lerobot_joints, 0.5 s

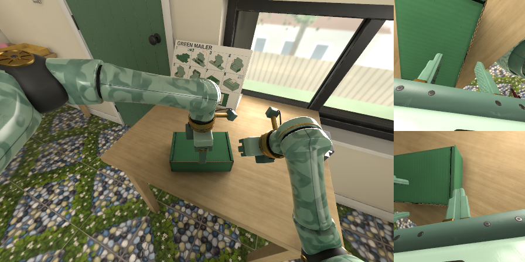R joints 29 10 -14 132 76 -140 73, 488 -150 110, 52 27 -81, 23 -96 -17, 0. L joints 110 9 -106 92 124 -88 20, 479 -16 110, 1 -2 -100, -100 -6 -1, 62. Torso joints 250. Base. Head 0 46. Camera 186 0 505, 70 0 -72, 0 -100 0
{"right_j1.pos": 28.7, "right_j2.pos": 10.2, "right_j3.pos": -13.6, "right_j4.pos": 132.3, "right_j5.pos": 76.1, "right_j6.pos": -140.0, "right_j7.pos": 72.6, "right_grip.pos": 0, "left_j1.pos": 110.5, "left_j2.pos": 8.5, "left_j3.pos": -106.0, "left_j4.pos": 91.7, "left_j5.pos": 123.9, "left_j6.pos": -88.2, "left_j7.pos": 20.1, "left_grip.pos": 56, "t1.pos": 249.5, "forward.pos": 0.0, "left.pos": 0.0, "turn_left.pos": 0.0, "pan.pos": 0.1, "tilt.pos": 45.7}

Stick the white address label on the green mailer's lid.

{"right_j1.pos": 26.4, "right_j2.pos": 29.5, "right_j3.pos": -15.9, "right_j4.pos": 136.7, "right_j5.pos": 54.7, "right_j6.pos": -121.4, "right_j7.pos": 39.1, "right_grip.pos": 0, "left_j1.pos": 112.3, "left_j2.pos": 21.5, "left_j3.pos": -106.8, "left_j4.pos": 102.3, "left_j5.pos": 104.7, "left_j6.pos": -71.5, "left_j7.pos": 45.9, "left_grip.pos": 56, "t1.pos": 249.8, "forward.pos": -0.1, "left.pos": 0.0, "turn_left.pos": 0.0, "pan.pos": 0.0, "tilt.pos": 45.8}
